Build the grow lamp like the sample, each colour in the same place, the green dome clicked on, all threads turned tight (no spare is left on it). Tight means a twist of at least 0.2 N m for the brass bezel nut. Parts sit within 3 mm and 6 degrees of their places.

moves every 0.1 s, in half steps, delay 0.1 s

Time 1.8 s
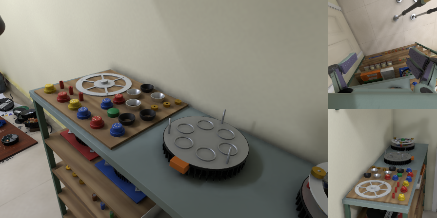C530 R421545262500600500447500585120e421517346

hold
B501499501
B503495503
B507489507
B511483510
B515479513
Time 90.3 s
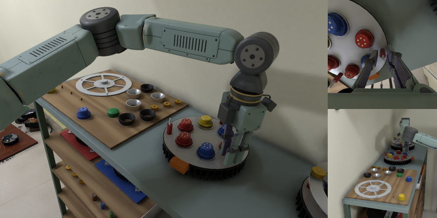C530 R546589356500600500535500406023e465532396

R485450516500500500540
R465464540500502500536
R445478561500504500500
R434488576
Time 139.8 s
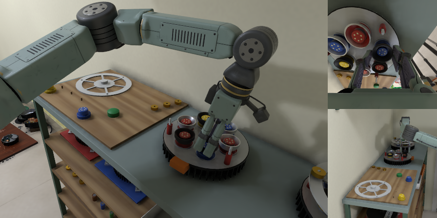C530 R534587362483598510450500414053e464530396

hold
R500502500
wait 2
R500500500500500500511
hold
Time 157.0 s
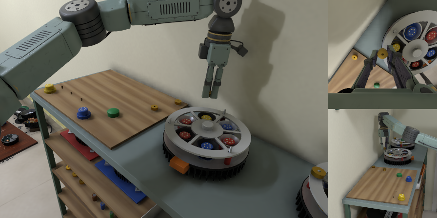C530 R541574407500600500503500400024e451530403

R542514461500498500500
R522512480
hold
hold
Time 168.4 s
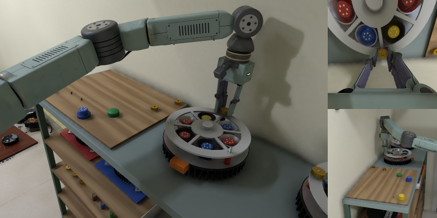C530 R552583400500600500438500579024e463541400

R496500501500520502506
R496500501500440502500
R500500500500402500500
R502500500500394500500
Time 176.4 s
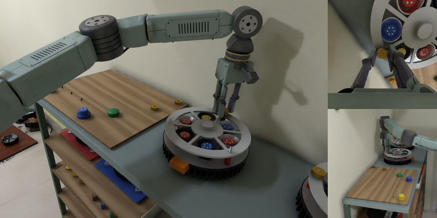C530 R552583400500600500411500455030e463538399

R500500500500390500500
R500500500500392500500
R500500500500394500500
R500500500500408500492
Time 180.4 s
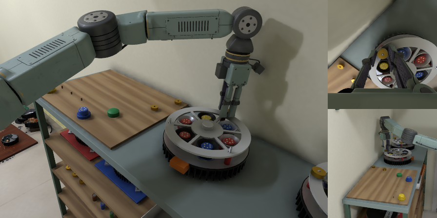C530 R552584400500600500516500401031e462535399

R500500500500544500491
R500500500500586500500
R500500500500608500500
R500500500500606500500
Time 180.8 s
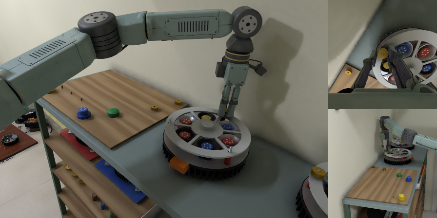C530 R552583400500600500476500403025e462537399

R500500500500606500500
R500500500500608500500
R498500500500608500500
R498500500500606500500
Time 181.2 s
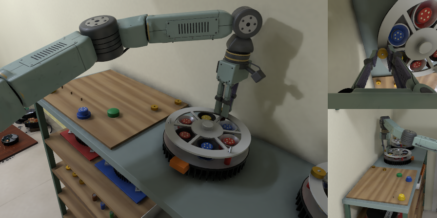C530 R552584400500600500415500447024e463539400

R498500499500608500500
R498500499500606500500
R498500500500608500500
R498500500500606502500
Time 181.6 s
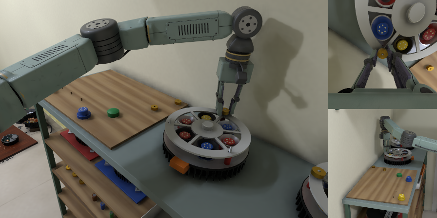C530 R552584400500600500401500513024e463540400

R496500501500608502500
R496500501500606500500
R496500501500608500500
R496500501500592500506
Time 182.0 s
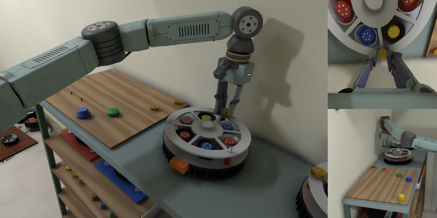C530 R552584400500600500439500579024e463541400

R496500501500522502500
R496500501500442502500
R497500503500400502500
R496500501500392500500
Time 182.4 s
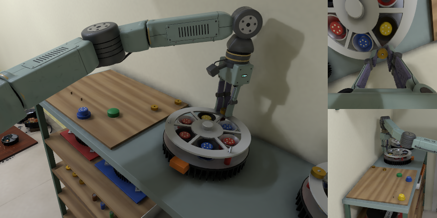C530 R552584400500600500454500589024e463542400

R496500501500388500500
R498500500500390500500
R500500500498394500500
R500500500500394500500
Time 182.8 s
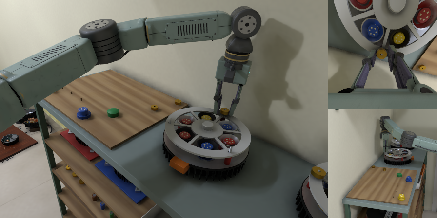C530 R551584400500600500405500530030e463540400

R500500502500392500500
R500500500500394500500
R500500500500392500500
R500500500500394500500
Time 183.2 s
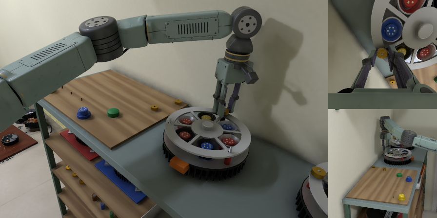C530 R551584400500600500411500454030e463538400

R500500500500392500500
R500500500500394500500
R500500500500392500500
R500500500500406500492
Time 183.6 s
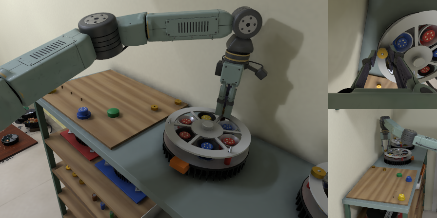C530 R551584400500600500469500405030e462536399

R500500500500482500500
R500500500500558500500
R500500500500598500500
R500500500500608500500
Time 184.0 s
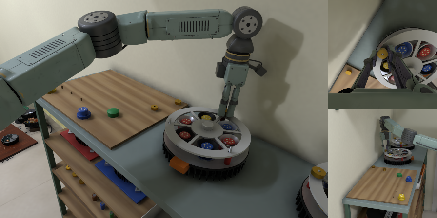C530 R552584400500600500486500401025e462536399

R500500500500608500497
R500500500500608500500
R498500500500606500500
R498500500500606500500
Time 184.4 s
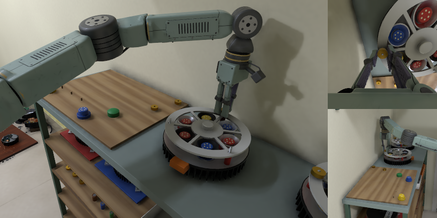C530 R552584400500600500415500447024e463538400

R498500500500608500500
R498500499500608500500
R498500499500606502500
R498500500500606502500
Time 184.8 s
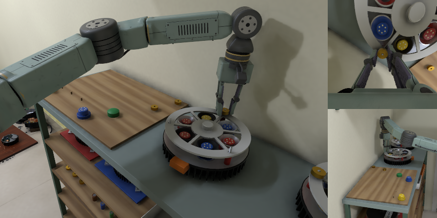C530 R552584400501600500401501514024e463540400

R496500501500608502500
R496500501500608500500
R496500501500606502500
R496500501500592502506
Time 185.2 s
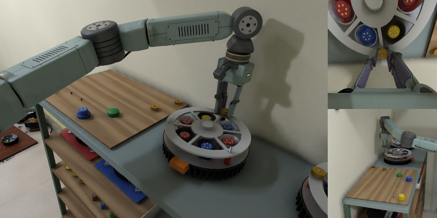C530 R552584400501600500439500579024e463541400

R496500501500520502500
R497500503500442500500
R500500500500400500500
R500500500500392500500
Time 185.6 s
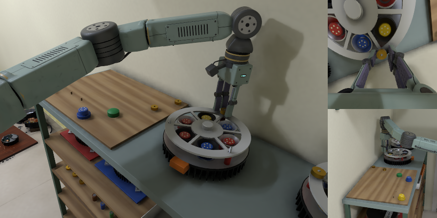C530 R551584400500600500454500589030e463541400

R500500500500394500500
R500500500500394500500
R500500500500394500500
R500500500500392500500
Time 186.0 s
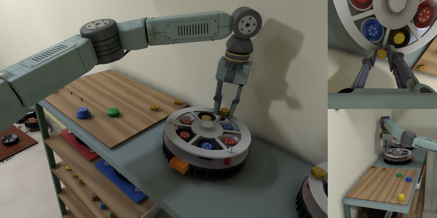C530 R551584400500600500405500531030e463540400

R500500500500394500500
R500500500500394500500
R502500500500392498500
R500500500500390500500
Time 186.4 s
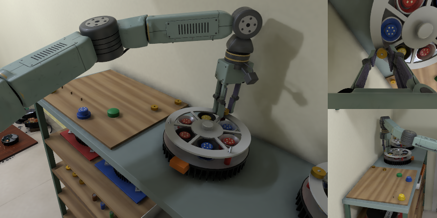C530 R551584400499600500411500455030e463538399

R498500500500390500500
R500500500500394500500
R500500500500394500500
R500500500500400500500
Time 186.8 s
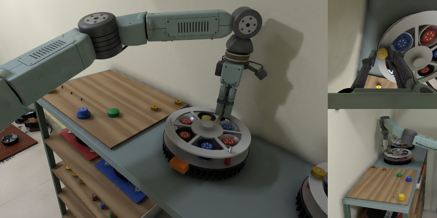C530 R551584400500600500477500403030e462536399

R500498500500434500500e500500500
hold
hold
hold
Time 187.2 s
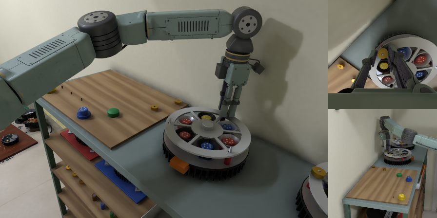C530 R551584400500600500516500401030e462536399

R500500500500540500492
R500500500500582500500
R500500500500600500500
R500502500500598500500
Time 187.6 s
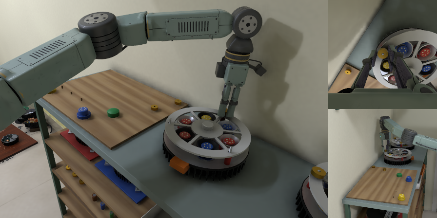C530 R552584400500600500487500401027e462537399

R500502500500602500500
R498502500500602500500
R498502500500602500496
R499500502500600500500
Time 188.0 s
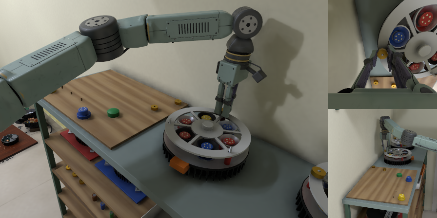C530 R552584400500600500425500434025e463538400

R499502502500600500500
R499502502500600502500
R499500502500600502500
R499500502500600500500
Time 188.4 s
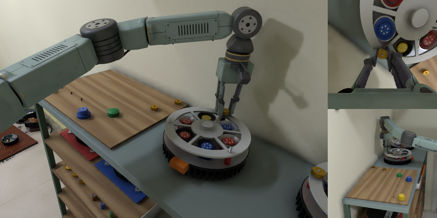C530 R552584400500600500401500511024e463540400

R499500502500600500500
R499500502502602500500
R499500502502600500500
R499500502500586500510
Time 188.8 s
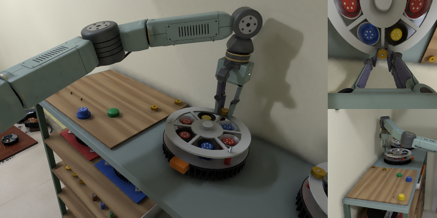C530 R552584400500600500427500568024e463541400

R499500502500524500506
R499500502500452500500
R500500500500414500500
R502500500500406500500
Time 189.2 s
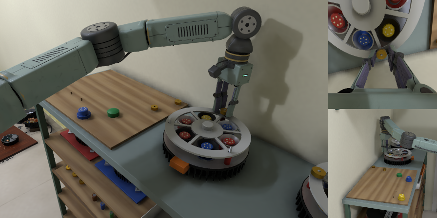C530 R551584400500600500441500581031e463542400

R500500500500406500500
R500500500500408500500
R500500500500406500500
R500500500500406500500
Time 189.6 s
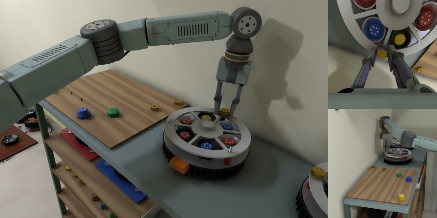C530 R551584400500600500403500526030e463540400

R500500500500406500500
R500500500500414500500
R500500500500446500500
R500500500500480500500
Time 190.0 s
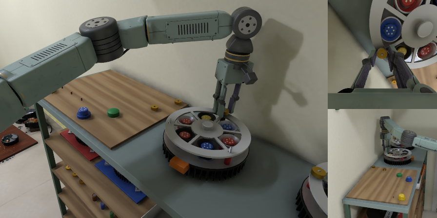C530 R552584400500600500411500455030e463539400

hold
hold
R500500500500534500487
R500500500500566500500
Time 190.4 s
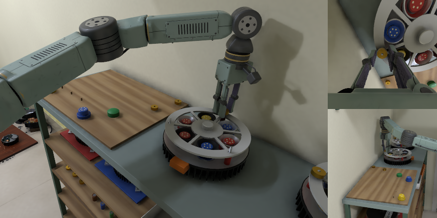C530 R552584400500600500412500452030e463539400

R500500500500580500500
R500500498500582500500
R498500499500584500500
R498500499500576502500
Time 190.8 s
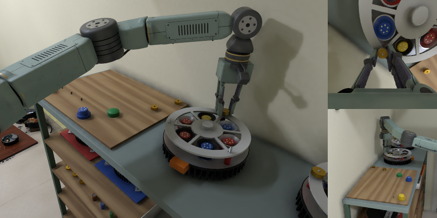C530 R552584400500600500400500502024e463540400

R498500499500548502500
R496500499499518502490
hold
hold
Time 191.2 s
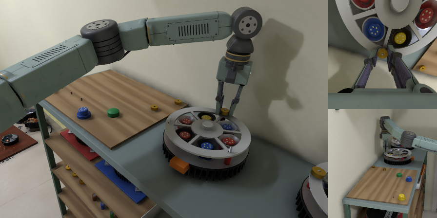C530 R552584400500600500408500538024e463540400

R496500499500500500500
hold
hold
R496500499500524502500
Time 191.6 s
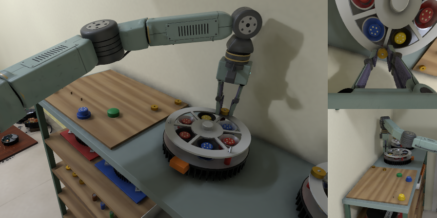C530 R552584400501600500408500538024e463540400

R496500499500546502500
R496500499500556502500
R496500499500554502500
R496500499500536502500
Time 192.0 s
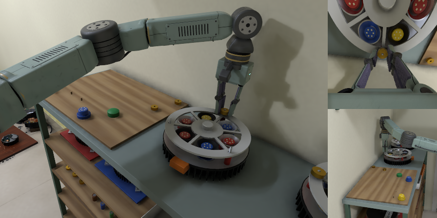C530 R552584400501600500420500561024e463541400

hold
hold
hold
R496500501499524502500
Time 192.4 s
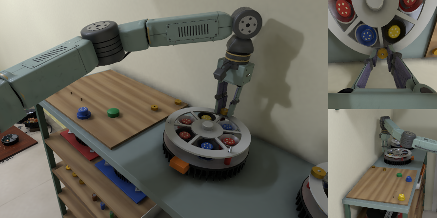C530 R552584400501600500431500572024e463541400

R496500501500540502500
R496500501500532502500
hold
hold
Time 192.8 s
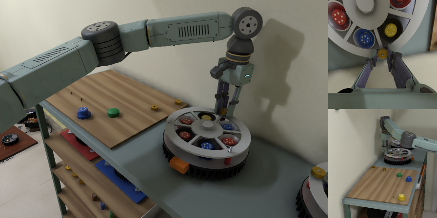C530 R552584400500600500445500583024e463541400

hold
R500500500500500500500
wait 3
R498500500500500500511
hold
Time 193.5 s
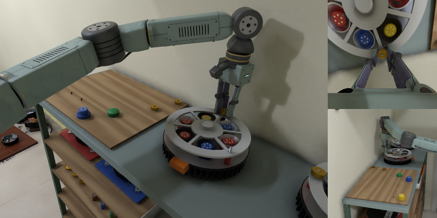C530 R552584400500600500446500584024e464542400

R500500500
hold
hold
hold
R495480503500492500500
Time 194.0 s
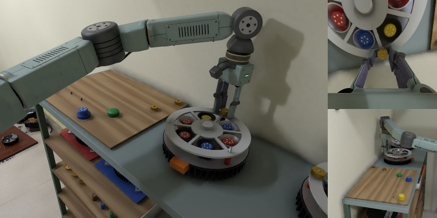C530 R552584400500600500446500584035e463542400

R487464507500482500500
R467466518500462500503
R446482530500444500503
R433496537500434500500
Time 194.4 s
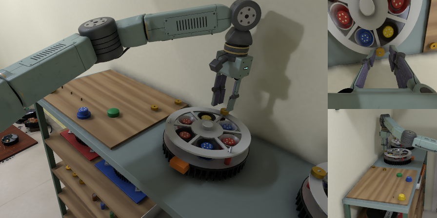C530 R549579401500600500435500576036e461539401

R433504537500436500500
R435508535498436500500
R433512537498434500500
R433514537500436502500
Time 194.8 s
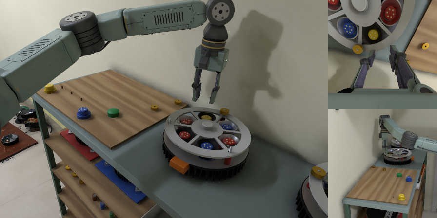C530 R533579410501600500405501531038e442538409

R435514537500436502500
R433514535498434500500
R435516535498436500500
R435518537500436500500
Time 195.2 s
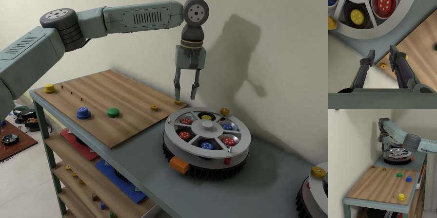C530 R520582417500600500401500490038e432538412

R435520537500434502500
R436522534500434500500
R438524534500436500500
R446528530498434500500
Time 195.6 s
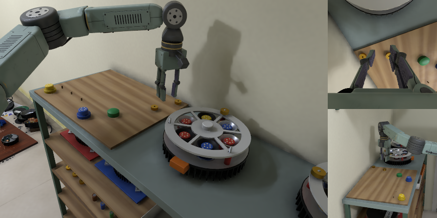C530 R507586424500600500416500445038e418538414

R460526522498440500500
R476518512500462502500
hold
R500500500500498500500
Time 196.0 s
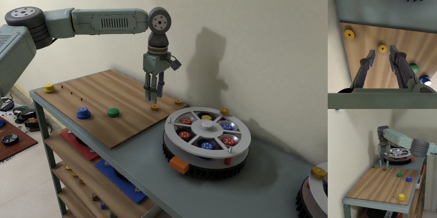C530 R498591429500600500444500417038e409538414

hold
R500504500
R501516498
R501530498
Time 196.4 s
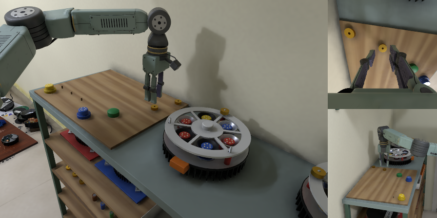C530 R498591429500600500445500416038e409538414

R500538498
R500538500
R500530500
R500520500
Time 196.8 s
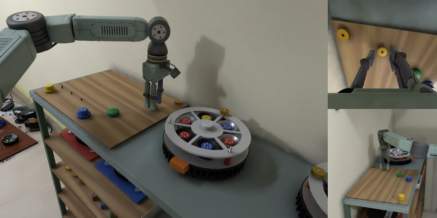C530 R498598429500600500445500416038e409542415

hold
hold
R500500500500500500484
hold
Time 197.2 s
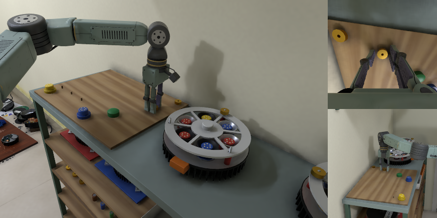C530 R498601429500600500445500416038e409543415

hold
hold
hold
hold
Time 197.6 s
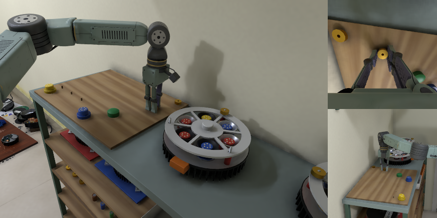C530 R498601429500600500445500416025e409543415

R500498500500500500496
hold
hold
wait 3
R502476500500494500500
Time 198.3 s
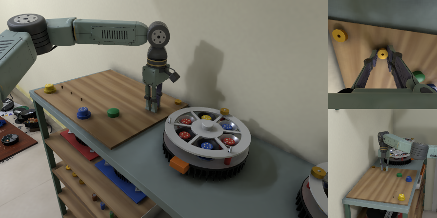C530 R498601429500600500445500416024e409543415

R501450496500484500500
R504430484500466500500
R505430470500448500500
R509434454500440500500
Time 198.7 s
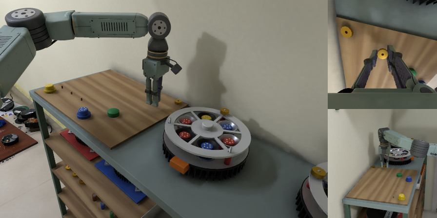C530 R498592428500600500456500410024e409538414

R512444441500438500500
R514454433500440500500
R515462428498440500500e517484494
R517470426498440500500e520492497
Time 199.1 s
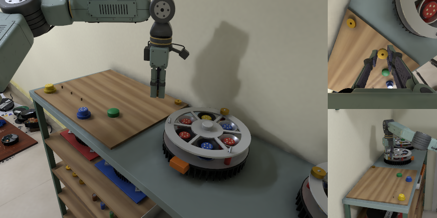C530 R501580416500600501499501400024e411528411

R517478421498438500500e524496498
R517482419500438500500e526494498
R517488421500440500500e528490495
R517492421500438500500e533496498
